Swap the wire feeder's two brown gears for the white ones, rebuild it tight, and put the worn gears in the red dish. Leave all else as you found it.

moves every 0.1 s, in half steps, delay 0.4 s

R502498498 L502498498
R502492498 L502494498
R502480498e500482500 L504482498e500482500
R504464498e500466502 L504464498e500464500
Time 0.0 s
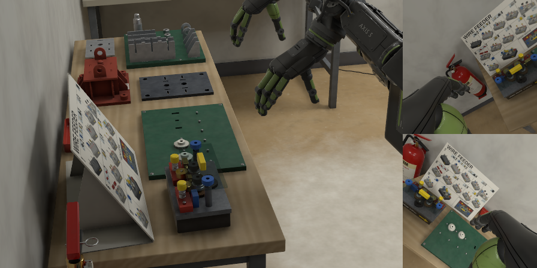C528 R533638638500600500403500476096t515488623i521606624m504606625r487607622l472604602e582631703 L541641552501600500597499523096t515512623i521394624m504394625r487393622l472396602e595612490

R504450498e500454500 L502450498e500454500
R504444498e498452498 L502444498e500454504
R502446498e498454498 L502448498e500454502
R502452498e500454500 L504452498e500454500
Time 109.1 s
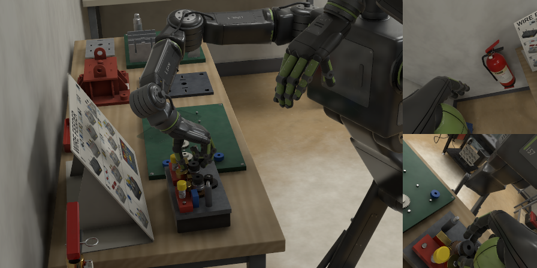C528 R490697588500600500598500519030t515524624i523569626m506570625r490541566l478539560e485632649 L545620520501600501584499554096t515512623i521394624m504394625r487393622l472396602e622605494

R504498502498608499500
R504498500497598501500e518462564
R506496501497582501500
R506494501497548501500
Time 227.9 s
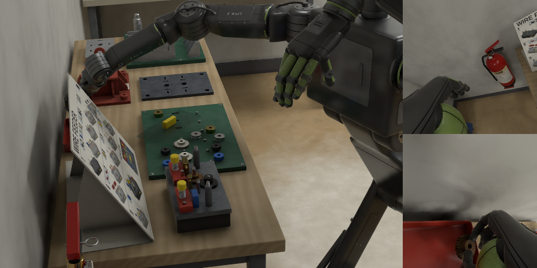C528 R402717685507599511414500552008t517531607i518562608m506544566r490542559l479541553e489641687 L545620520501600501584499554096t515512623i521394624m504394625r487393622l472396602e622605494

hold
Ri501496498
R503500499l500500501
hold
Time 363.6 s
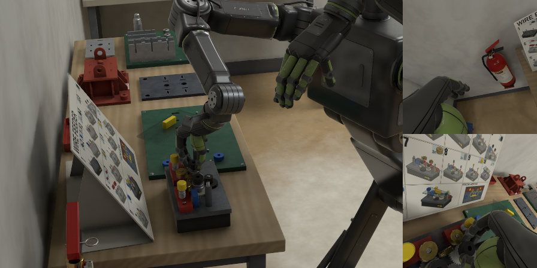C528 R490696587501600499445501584019t515530624i524562625m507564625r490542558l479541552e490619635 L545620520501600501584499554096t515512623i521394624m504394625r487393622l472396602e622605494

R503498503498614499500t502516495i499492498
R503500503498616499500t501515496i499493498m500491497r499501498l500501498
R503498503498614499500t500513496m500492497
R503498503498612499500t500512496i499494498
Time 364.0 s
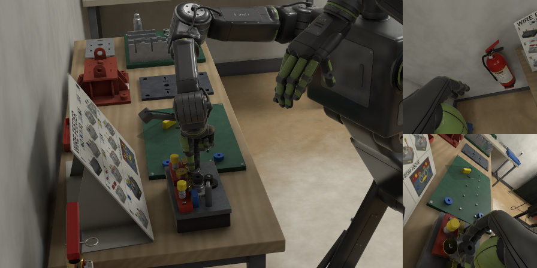C528 R490696588500600498527501596017t516531624i524561625m506564625r490542558l479541553e489626633 L545620520501600501584499554096t515512623i521394624m504394625r487393622l472396602e622605494

R504500502498614499500t500511497i499495499m500493498
R504498502498614499500t500509498i499496499m500494498r500500499e490496589
R504498502498614499500t499509498
R504500500498614499500t499508498i499497499m500495498
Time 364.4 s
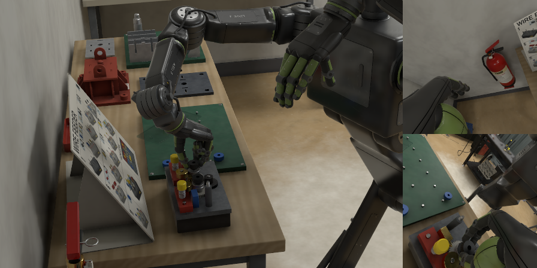C528 R490696588499600498590501543017t516531624i524561625m506564625r490543557l478542551e486629644 L545620520501600501584499554096t515512623i521394624m504394625r487393622l472396602e622605494

R503498499498614499500t499507498i499498499
R503498499498608499500t500506499m500496499r500500501e515472581
R501498498498602499500t500505499i500499500m500497499l501499501
R502498496496586498500t500507498m499495498r500500502
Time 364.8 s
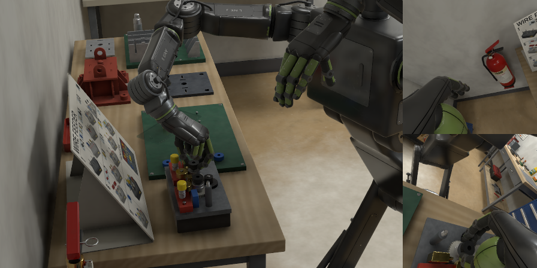C528 R491696588499600499592501460018t516530624i524561625m507564625r490543556l478542551e485628665 L545620520501600501584499554096t515512623i521394624m504394625r487393622l472396602e622605494

R501496498496550500500r500500501
Rt500506499m499496499
R501498498m500496499l500500501
hold
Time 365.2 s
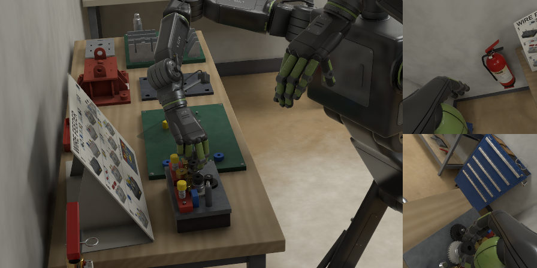C528 R491696588500600500541500409018t515530624i524561625m507564625r490543557l479541552e488620678 L545620520501600501584499554096t515512623i521394624m504394625r487393622l472396602e622605494

R500498500500498500500t500504499m500498499
R499498502500490500500t500501500i499500500m500499500l500500499
R499498502502474501500t500499500i500502500m500502500
R499498502502442501500t500496500i500504500m500504500
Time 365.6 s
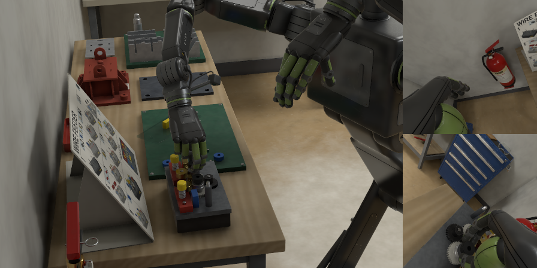C528 R491696588499600499534499406018t515529625i524561625m506564625r490543558l478541553e489619679 L545620520501600501584499554096t515512623i521394624m504394625r487393622l472396602e622605494

R499500502502412501500t499494500i500507500m500506500r500500501l501500501
R499500502500396500500i500507500m500504500r500499504l500500502
R499498502500388500500t500498500i500504500m500501500l501499505
R502498501502386501500i500501500r500500503
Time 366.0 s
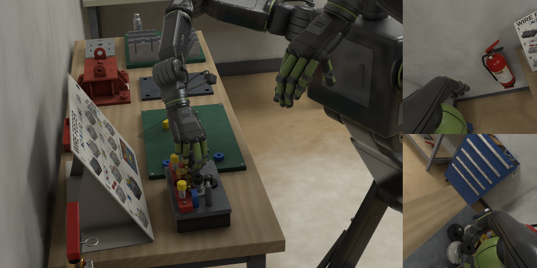C528 R491696588499600499554500416023t516528625i524564626m506566625r490542558l478541552e487623677 L545620520501600501584499554096t515512623i521394624m504394625r487393622l472396602e622605494

R503498499502386501500t500501500r500500502l500500503e501502392
R502498501502384501500r500500502l500500502
R500496500501384503500r500500502l500500502
R500498500503384503500r500500502
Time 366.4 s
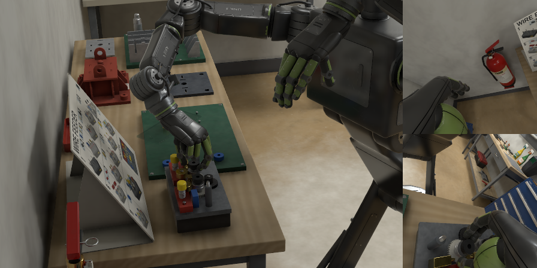C528 R490696588499600498598500480031t515524625i524570626m506569625r490542562l479540556e484629660 L545620520501600501584499554096t515512623i521394624m504394625r487393622l472396602e622605494

R500498500503386503500
R500498500503386503500r500499501e522468440
R500498500501384503500l501499501
R500496500501384503500r500499501
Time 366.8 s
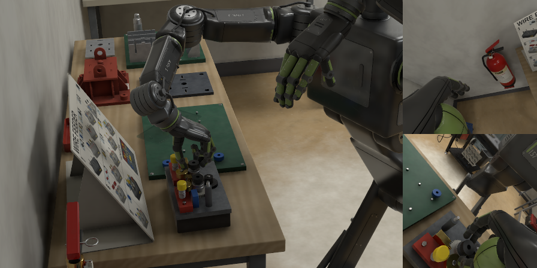C528 R490696588500600497580501561030t515524625i524570626m506569625r490542564l478540559e487629641 L545620520501600501584499554096t515512623i521394624m504394625r487393622l472396602e622605494

R502498501501386503500e510468491
R502498501501386503500
R501498503502386501500
R503498503502386501500
